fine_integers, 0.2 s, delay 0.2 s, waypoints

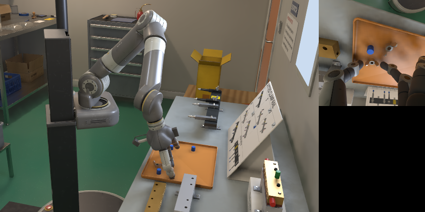R 266 -510 30, 32 -11 -94, 33 94 0, 47, tips 0 -36 176, 30 124 158, 0 34 178, -30 124 157. Base. Camera -148 -1534 730, 30 87 -38, 95 -31 5
26608,-51018,2979,4676,27608,-832,4664,0,-3612,17606,3034,12352,15813,0,3382,17782,-3034,12437,15695,0,0,0

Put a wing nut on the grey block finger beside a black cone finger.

26651,-51045,3060,4561,27620,-814,3349,0,-2815,17604,3034,12529,15702,0,2726,17780,-3034,12402,15764,78,1,-3
